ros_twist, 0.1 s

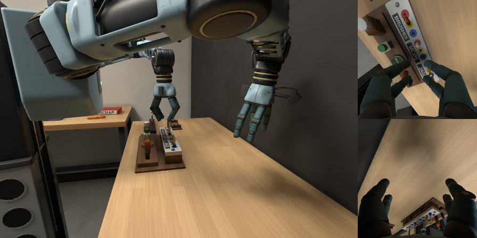R 507 -279 151, -6 13 -99, -91 -41 0, 110, tips 19 -63 131, 19 63 131, -19 63 131, -19 -63 131. L 350 7 147, 1 -1 -100, 76 -65 1, 26, tips 19 21 131, 19 -21 131, -19 -20 131, -19 20 131. Base. Camera 105 -625 309, 42 87 -25, 90 -43 -1

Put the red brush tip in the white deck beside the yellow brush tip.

right_twist: {linear: {x: 0.000, y: 0.000, z: 0.000}, angular: {x: 0.00, y: 0.00, z: 0.00}}
right_gripper: {position: 0.110}
right_thumb: {thumb_x: 0.000, thumb_y: 0.000, thumb_z: 0.000}
right_index: {index_x: 0.000, index_y: 0.000, index_z: 0.000}
right_middle: {middle_x: 0.000, middle_y: 0.000, middle_z: 0.000}
right_ring: {ring_x: 0.000, ring_y: 0.000, ring_z: 0.000}
left_twist: {linear: {x: 0.040, y: 0.272, z: 0.000}, angular: {x: -0.03, y: -0.01, z: 0.36}}
left_gripper: {position: 0.026}
left_thumb: {thumb_x: 0.000, thumb_y: 0.000, thumb_z: 0.000}
left_index: {index_x: 0.000, index_y: 0.000, index_z: 0.000}
left_middle: {middle_x: 0.000, middle_y: 0.000, middle_z: 0.000}
left_ring: {ring_x: 0.000, ring_y: 0.000, ring_z: 0.000}
cmd_vel: {linear: {x: 0.000, y: 0.000}, angular: {z: 0.00}}
